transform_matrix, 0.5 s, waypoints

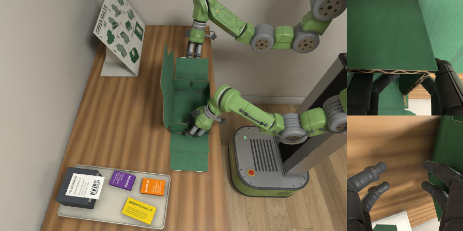R 557 -206 94, 15 34 -93, -2 94 35, 55, tips 18 -35 146, 18 35 146, -18 35 146, -18 -35 147. L 567 149 24, 45 -1 -90, 3 100 0, 0, tips 18 3 145, 18 -11 145, -18 -6 141, -18 8 142. Base. Camera 625 634 867, 1 -55 -83, -100 -2 0
right matrix: -0.989 -0.021 0.146 0.557 0.031 0.938 0.344 -0.206 -0.144 0.345 -0.927 0.094; gripper: 0.055; thumb: 0.018 -0.035 0.146; index: 0.018 0.035 0.146; middle: -0.018 0.035 0.146; ring: -0.018 -0.035 0.147
left matrix: -0.895 0.026 0.446 0.567 0.024 1.000 -0.011 0.149 -0.446 0.001 -0.895 0.024; gripper: 0.000; thumb: 0.018 0.003 0.145; index: 0.018 -0.011 0.145; middle: -0.018 -0.006 0.141; ring: -0.018 0.008 0.142
base: 0.000 0.000 0.000

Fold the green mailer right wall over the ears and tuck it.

right matrix: -0.989 -0.024 0.144 0.559 0.027 0.939 0.343 -0.199 -0.144 0.343 -0.928 0.099; thumb: 0.018 -0.036 0.147; middle: -0.018 0.036 0.146; ring: -0.018 -0.036 0.147
left matrix: -0.890 0.026 0.455 0.569 0.023 1.000 -0.012 0.148 -0.455 0.000 -0.890 0.013; thumb: 0.018 -0.005 0.142; index: 0.018 -0.001 0.142; middle: -0.018 0.004 0.136; ring: -0.018 -0.004 0.136
